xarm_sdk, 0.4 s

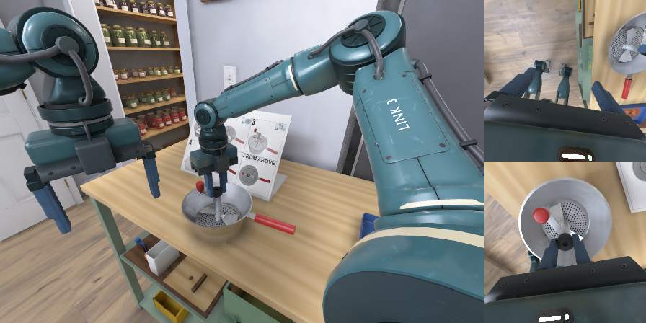R 499 -290 125, 0 1 -100, -5 -100 0, 29. L 412 -60 251, 0 0 -100, 0 -100 0, 110. Base. Camera 100 -57 453, 69 -56 -47, -63 -78 0
right.set_servo_cartesian([498.6, -290.4, 125.2, -179.7, 0.2, -3.1])
right.set_gripper_position(221)
left.set_servo_cartesian([412.2, -59.6, 251.0, 180.0, 0.0, 0.0])
left.set_gripper_position(850)
base.move(0.0, 0.0, 0.0)

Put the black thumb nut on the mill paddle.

right.set_servo_cartesian([498.0, -291.1, 123.1, -180.2, 0.2, -47.0])
right.set_gripper_position(152)
left.set_servo_cartesian([412.4, -59.9, 250.9, 180.0, 0.0, 0.0])
base.move(0.0, 0.1, 0.0)
